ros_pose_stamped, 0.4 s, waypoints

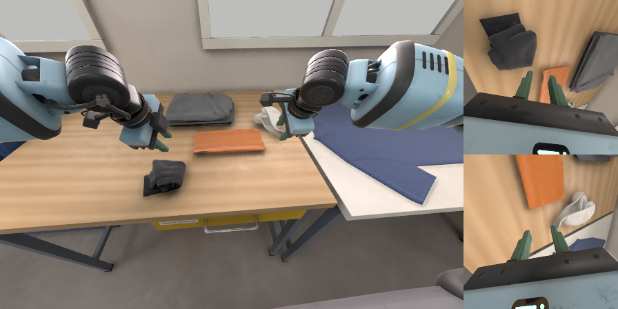R 595 -202 921, 47 0 -88, 88 1 47, 39. L 565 143 930, 39 -11 -92, 91 -14 40, 32. Base. Head -6 46. Camera 225 -8 1210, 70 -7 -72, -10 -99 0
right_pose: {position: {x: 0.5952, y: -0.2022, z: 0.9208}, orientation: {x: 0.684, y: 0.689, z: 0.170, w: 0.171}}
right_gripper: {position: 0.0394}
left_pose: {position: {x: 0.5651, y: 0.1428, z: 0.9304}, orientation: {x: 0.748, y: 0.632, z: 0.114, w: 0.170}}
left_gripper: {position: 0.0321}
base: {forward: 0.0000, left: 0.0000, turn_left: 0.000}
head: {pan: -0.101, tilt: 0.797}

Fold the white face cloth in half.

right_pose: {position: {x: 0.6002, y: -0.2128, z: 0.9308}, orientation: {x: 0.690, y: 0.690, z: 0.154, w: 0.154}}
left_pose: {position: {x: 0.5689, y: 0.1605, z: 0.9444}, orientation: {x: 0.757, y: 0.629, z: 0.088, w: 0.154}}
base: {forward: 0.0008, left: 0.0004, turn_left: 0.000}
head: {pan: -0.100, tilt: 0.795}
